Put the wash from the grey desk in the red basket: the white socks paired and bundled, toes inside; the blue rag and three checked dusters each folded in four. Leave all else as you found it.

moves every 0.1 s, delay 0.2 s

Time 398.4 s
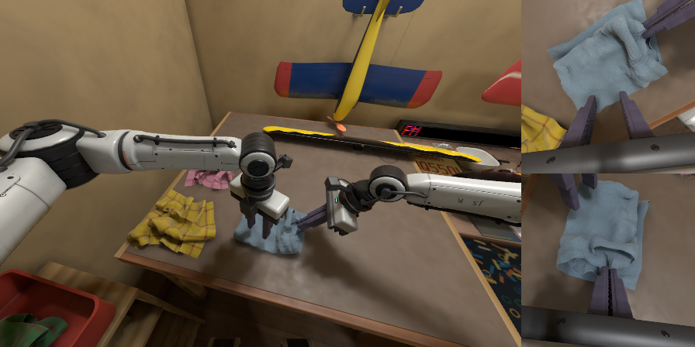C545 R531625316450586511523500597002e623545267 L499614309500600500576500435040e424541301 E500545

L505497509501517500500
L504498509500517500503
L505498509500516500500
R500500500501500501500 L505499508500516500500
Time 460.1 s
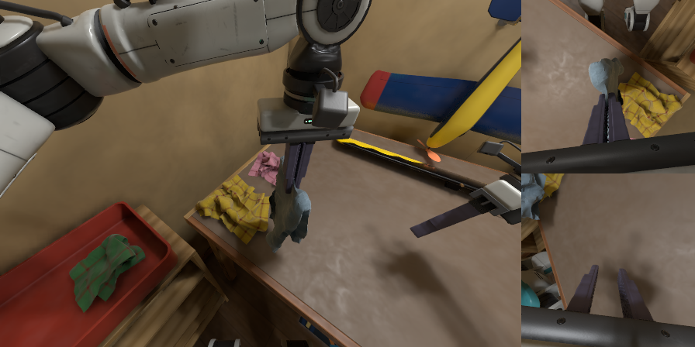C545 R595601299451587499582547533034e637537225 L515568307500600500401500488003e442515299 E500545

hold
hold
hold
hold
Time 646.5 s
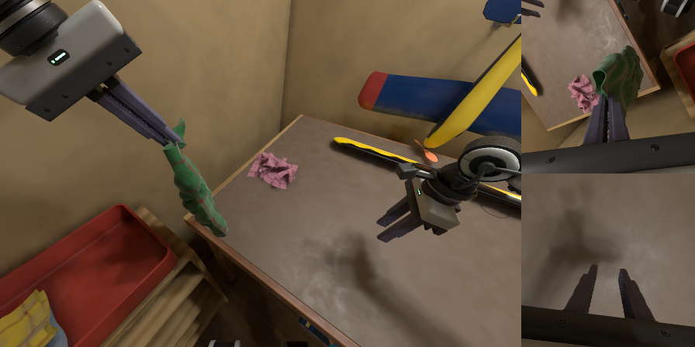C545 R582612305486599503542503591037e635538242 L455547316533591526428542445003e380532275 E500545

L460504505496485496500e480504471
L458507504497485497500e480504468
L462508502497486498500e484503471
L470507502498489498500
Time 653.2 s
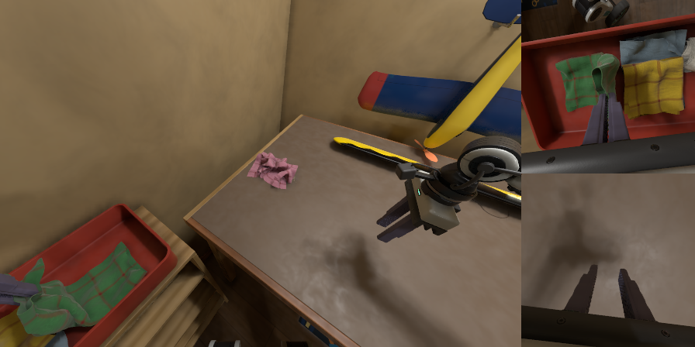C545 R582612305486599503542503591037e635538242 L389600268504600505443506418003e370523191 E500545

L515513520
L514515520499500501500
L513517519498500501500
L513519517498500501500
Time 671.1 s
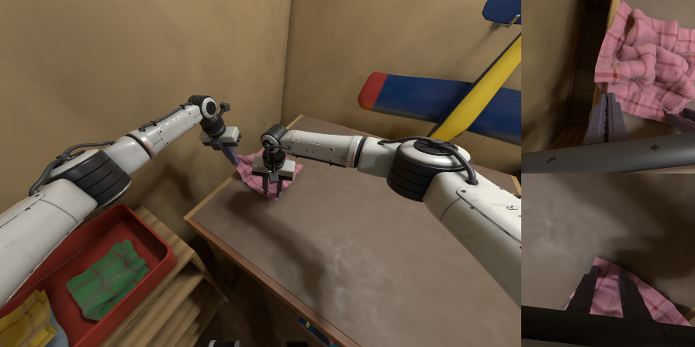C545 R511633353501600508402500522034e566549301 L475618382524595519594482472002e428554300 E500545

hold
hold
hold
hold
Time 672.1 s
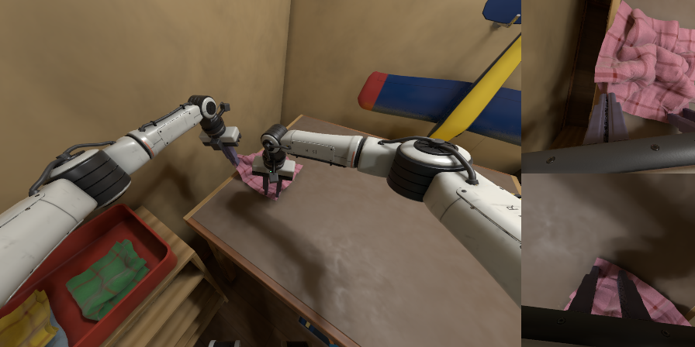C545 R511633353501600508402500522023e566549300 L475618382524595519594482472002e428554300 E500545

R501504500500500500490
hold
R501504500500500500490
R501504500500500500493
R501504500500500500494
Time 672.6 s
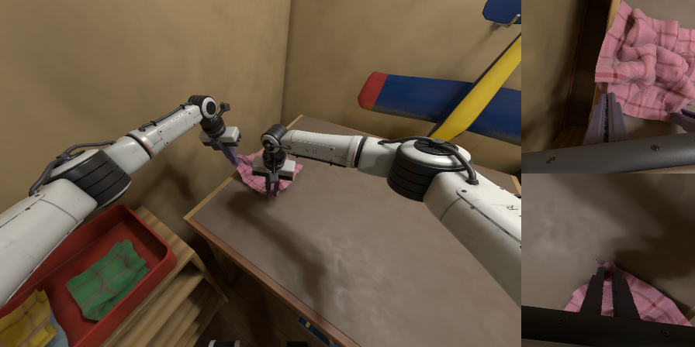C545 R511633353501600508402499522013e566549300 L475618382524595519594482472002e428554300 E500545

hold
hold
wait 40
R501491501501501500500 L499492501501501499500
R501477502502503501500 L498482501
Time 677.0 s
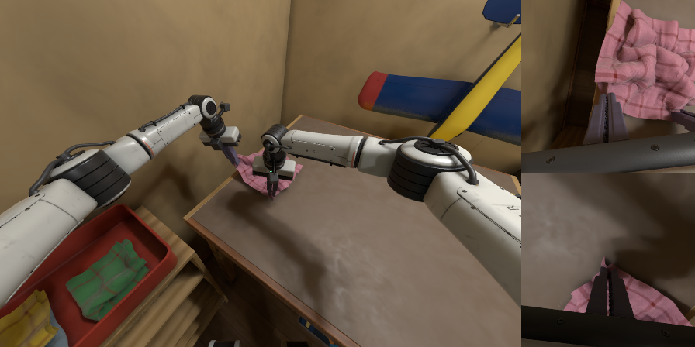C545 R511633353501600508402499522004e566549300 L475618382524595519594482472002e428554300 E500545

R501463503504504502495 L496473500502502500500
R502456503504505503500 L496468500503503500500
R503451504504505503500 L495465501503503500500
R502450504504504502500 L496464500502503500500
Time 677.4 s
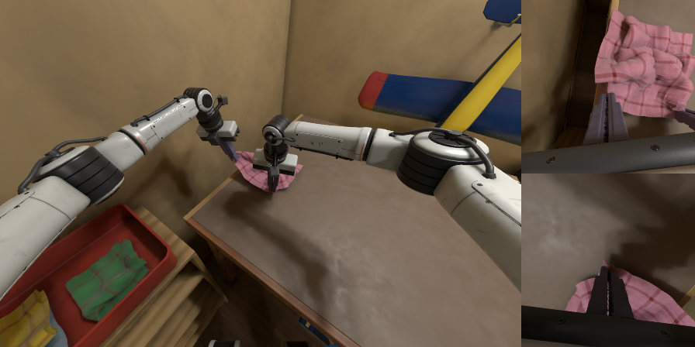C545 R511618354499599513404496528002e572542300 L474607382525594522593482469002e424550300 E500545

R502451503504503501500 L497463499502501500500e490481499
R502453503504502501500 L497463497503500499500e489484500
R503452502504501502500 L498462495503500499500e488485498
R505451501505501501500 L499460494503500499500e489486497
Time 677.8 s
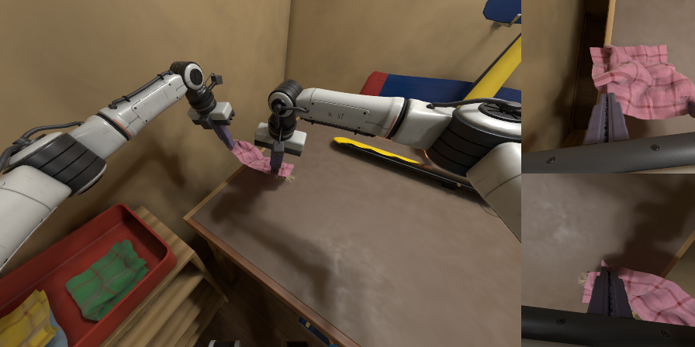C545 R512596355497598520406491532002e576531300 L472590381526593525592483466002e420543300 E500545

R507452499505501501500 L500458491504499500500e490486498
R509453498504500501500 L501459489504498499500e489485498
R510457497504500500500 L501463488503499499500
R510464496503501500500 L502468487502499500500
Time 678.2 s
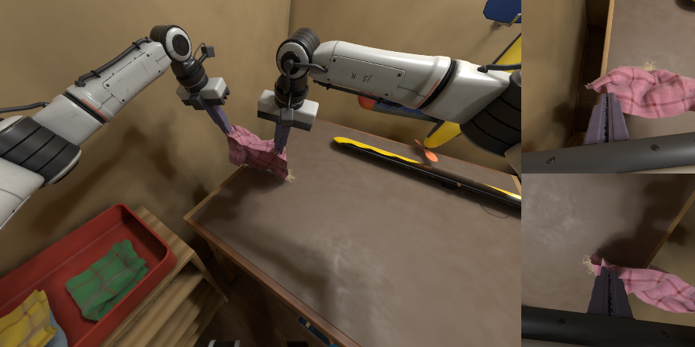C545 R515577355496596526406487532002e581521297 L472574378527591530593484466002e414537298 E500545

R511473493 L503476484
R513480489500499500500 L505483480499499501500
R517484483500498500500 L511487474498499501500
R521486475499497500500 L517488468496499501500
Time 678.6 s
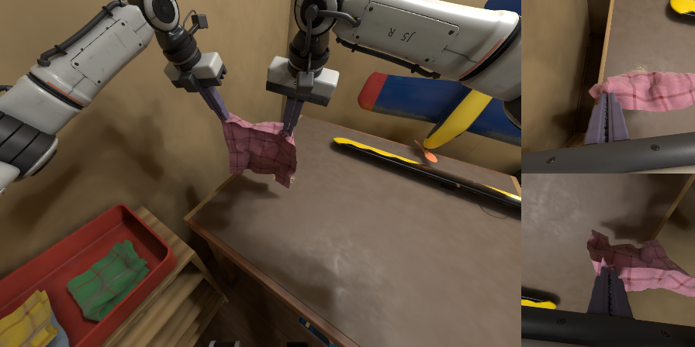C545 R520562352495595530406486531002e586515294 L473561370526591533593485468002e412533297 E500545

R524488469498496500500 L521489462495500502500
R525490464497496500500 L523491457494500503500e508489502
R525492462497496500500e530498479 L523493455492499503500e510487503
R523493460496496501500e529498478 L521494455491499503500e509481501
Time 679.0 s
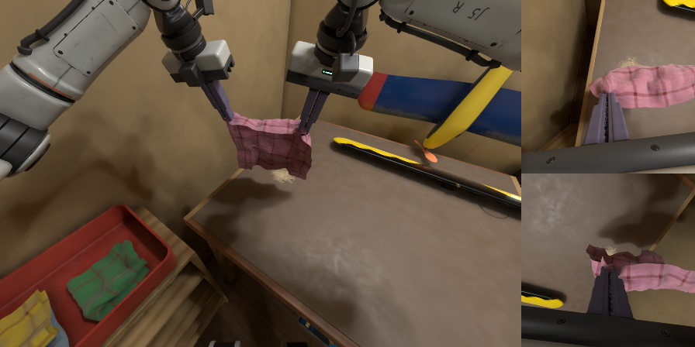C545 R529557341494596529405486527002e598514287 L481556356523593529594486469002e413530298 E500545

R520496460495497501500 L517496456491500503500e505477498
R516498460494498501500 L513498456490500503500e503474496
R510500457489499502500 L508500454487500503500e501474494
R505501453485500503500 L504500452484500503500e502479495
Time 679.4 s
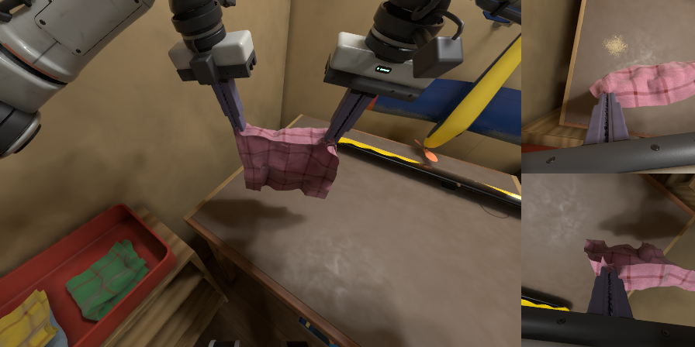C545 R539554323491597524404486523002e610514278 L489554336518597517595487472002e416520297 E500545

R502500455484500504500 L501500457484500503500e502482495
R501500463485500504500 L501500465487500503500e503487497
R500500479490500502500 L501500480492500502500e503495499
R499500493 L500500494
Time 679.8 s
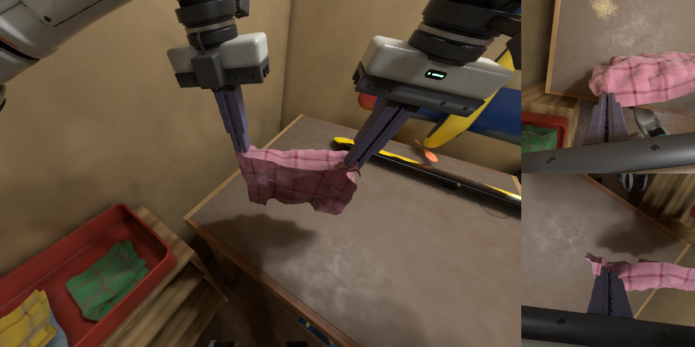C545 R541554304486599504404486525002e615515274 L491553317513599496596487475002e416512295 E500545

L499500500
hold
hold
hold
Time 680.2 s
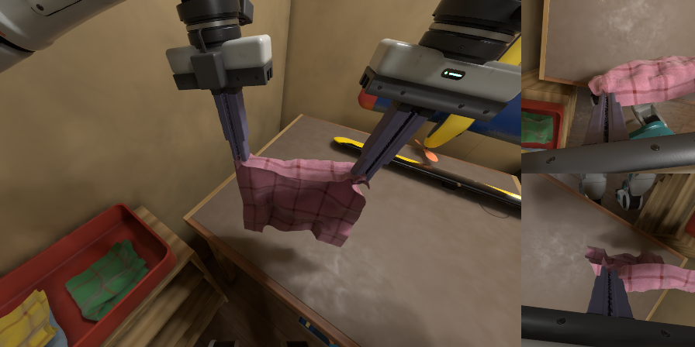C545 R541553300485599498404486526002e614515274 L491553313512599492596487476002e417511295 E500545

hold
hold
hold
hold
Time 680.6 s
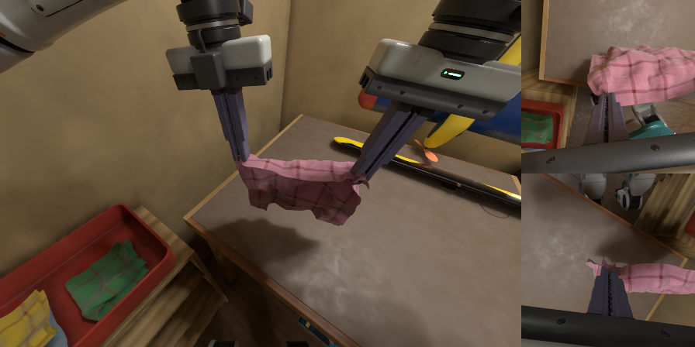C545 R541553300485599498404486526002e614515274 L491553313512599491596487476002e417512295 E500545

hold
hold
hold
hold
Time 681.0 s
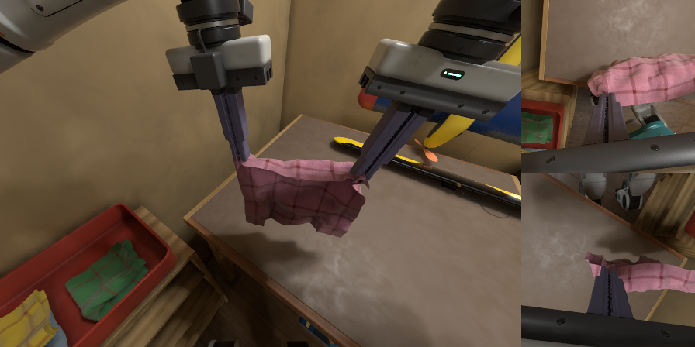C545 R541553300485599498404486526002e614515274 L491553313512599491596487476002e417512295 E500545

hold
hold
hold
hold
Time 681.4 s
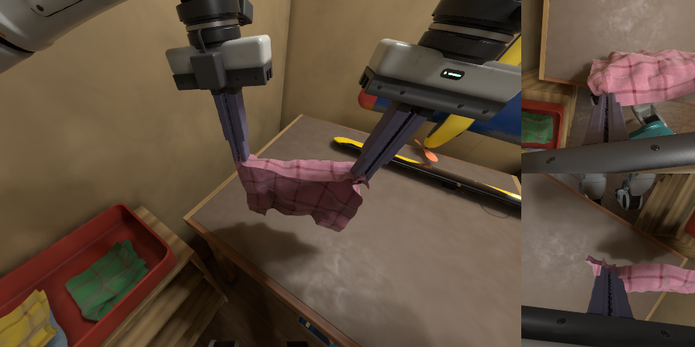C545 R541553300485599498404486526002e614515274 L491553313512599491596487476002e417512295 E500545

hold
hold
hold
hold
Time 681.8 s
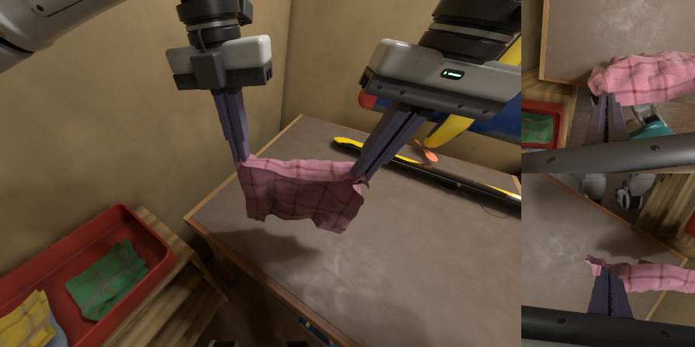C545 R541553300485599498404486526002e614515274 L491553313512599491596487476002e417512295 E500545

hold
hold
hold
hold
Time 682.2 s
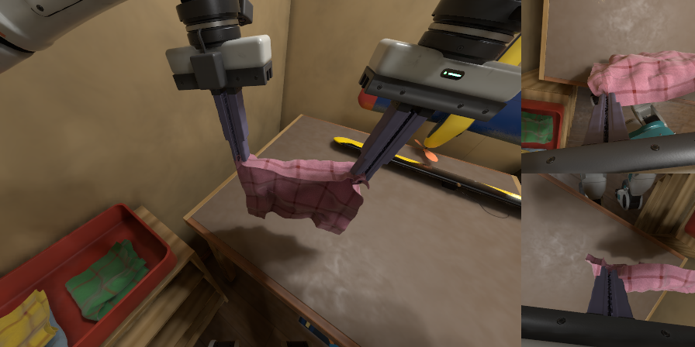C545 R541553300485599498404486526002e614515274 L491553313512599492596487476002e417512295 E500545

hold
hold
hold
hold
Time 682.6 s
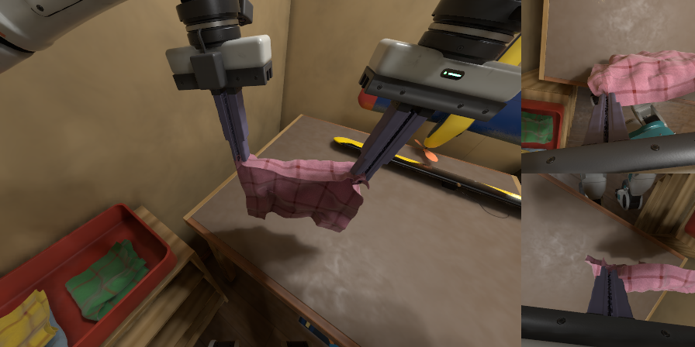C545 R541553300485599498404486526002e614515274 L491553313512599491596487476002e417512295 E500545

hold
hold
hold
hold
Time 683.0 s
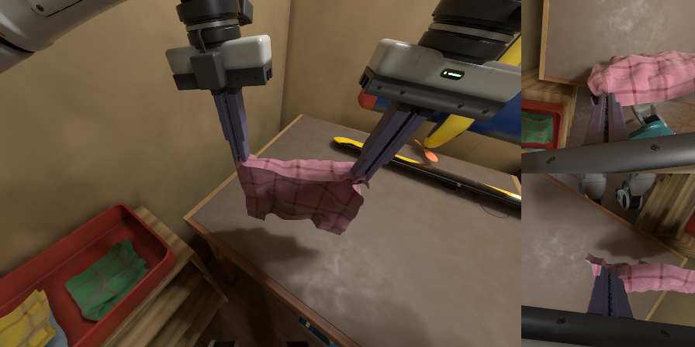C545 R541553300485599498404486526002e614515274 L491553313512599492596487476002e417512295 E500545

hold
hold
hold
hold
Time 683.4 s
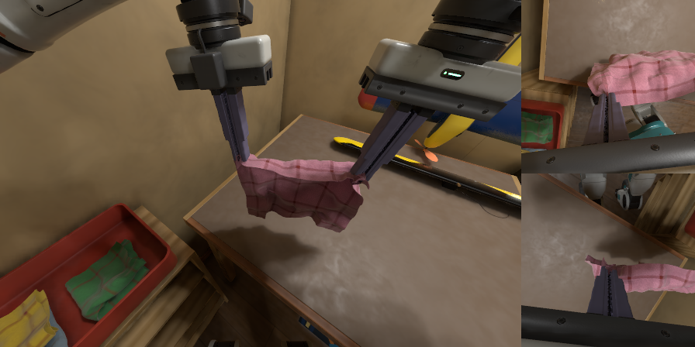C545 R541553300485599498404486526002e614515274 L491553313512599492596487476002e417512295 E500545

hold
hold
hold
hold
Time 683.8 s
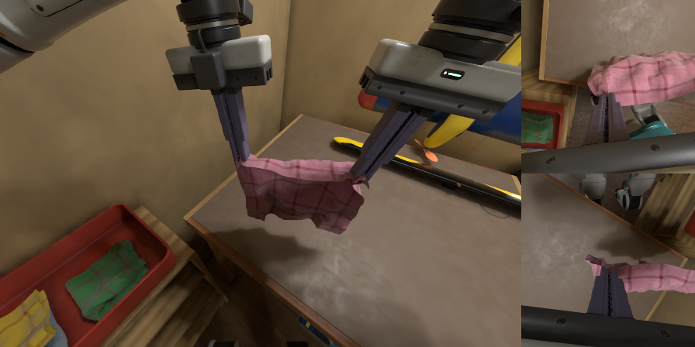C545 R541553300485599498404486526002e614515274 L491553313512599492596487476002e417512295 E500545

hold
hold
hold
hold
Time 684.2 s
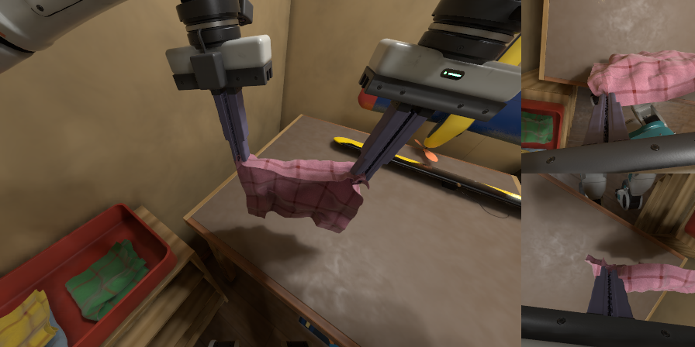C545 R541553300485599498404486526002e614515274 L491553313512599491596487476002e417512295 E500545

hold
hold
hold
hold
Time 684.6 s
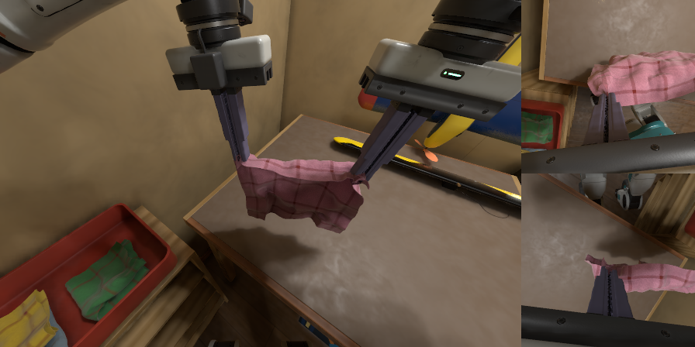C545 R541553300485599498404486526002e614515274 L491553313512599492596487476002e417512295 E500545

R498510491498500501500 L498510491497500501500
R497521481495500502500 L495521481494500501500
R496529475493500502500 L494529476493500501500
R495533474492500502500 L493533475493500502500
R496536479494500502500 L494536479494500502500
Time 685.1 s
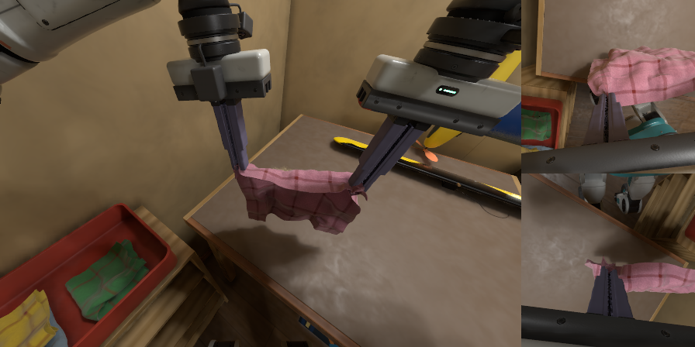C545 R540560295483598494405486527002e617519273 L489560308511598486596486477002e414516295 E500545

R498537485496500501500e506514496 L496537485496500501500
R498536491e505512497 L498536491
R499533498e504512498 L499534498
R503529513502499499500 L503529513503500500500
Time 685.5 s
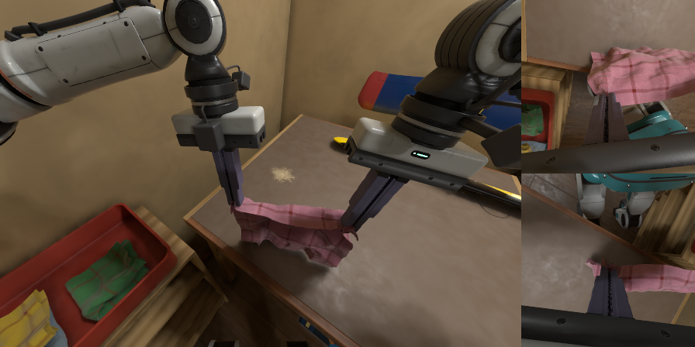C545 R538576287482597486405486528002e620526272 L487576300508597479597487478002e410525296 E500545

R507524527505499498500 L507523527506500500500
R509519534507500497500 L509519534506500500500e512504505
R509515535507500497500 L509516535506501500500e513503505
R509513536506500497500 L509513535507501500500e511503504
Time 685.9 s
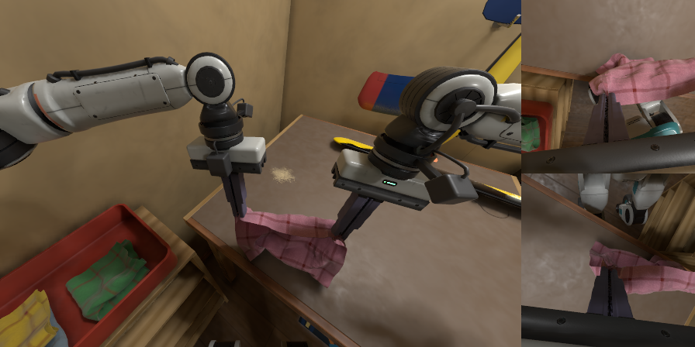C545 R540588294484598489404487527002e619531273 L489588307508598484597488477002e413529297 E500545

R509512536506500497500 L509512535507500499500e512502504
R509512535506500498500 L509511536507500499500
R509511535506500498500 L509511536507500499500
R509511535507500497500 L509512535507500499500
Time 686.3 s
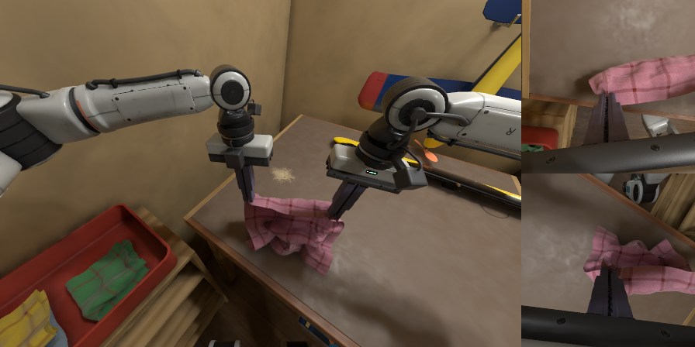C545 R545595312489599499404489525002e617533275 L494595325509599494596490475002e419531299 E500545

R509512536507500497500 L509512536507500499500
R509512537507500497500 L509512537508500500500
R510512538507500497500 L510512538508499500500
R509511536507500497500e494501506 L510511536508499499500
